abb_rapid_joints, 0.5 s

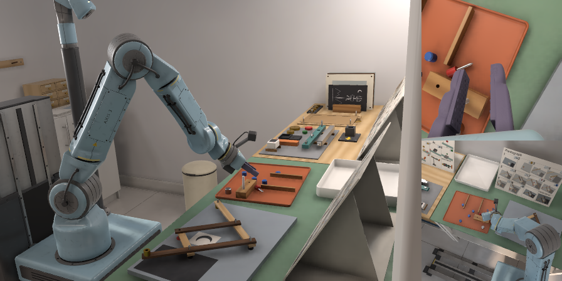R joints -20 24 30 129 50 -31 149, 451 346 102, 62 43 -66, 56 -83 0, 25. Torso joints 416. Base. Camera 877 -745 559, -44 85 -28, 89 44 -7
MoveAbsJ [-19.6,24.0,30.0,128.9,49.8,-30.6,148.5], vmax, fine, tool0;
g_MoveTo 25.0;
Set_torso [416.5];
Set_base [0.0,0.0,0.0];

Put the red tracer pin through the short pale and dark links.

MoveAbsJ [-19.4,24.0,30.1,129.0,49.6,-30.6,148.6], vmax, fine, tool0;
Set_base [0.7,39.8,0.0];
